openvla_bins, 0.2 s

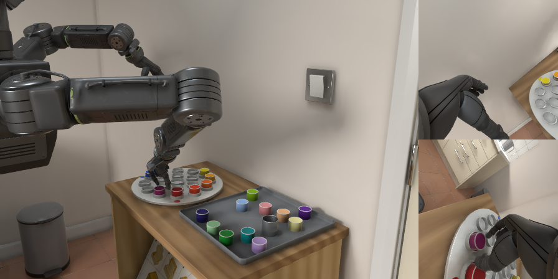R -142 134 1120, 23 86 46, -70 -18 69, 26, tips 13 13 104, 13 65 105, 6 37 56, -9 34 50, -18 33 45. L -199 -177 1300, 1 96 27, -82 16 -55, 81, tips 13 10 103, 18 -89 104, 3 -90 105, -11 -90 102, -24 -88 86. Base. Camera 481, -1 -96 -27

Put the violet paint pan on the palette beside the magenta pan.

161 124 116 128 145 133 87 128 128 128 128 128 128 128 127 130 128 128 131 128 128 130 128 128 128 128 128 128 255 128 128 128 128 128 128 128 128 128 128 128 128 128 128 128 128 128 128
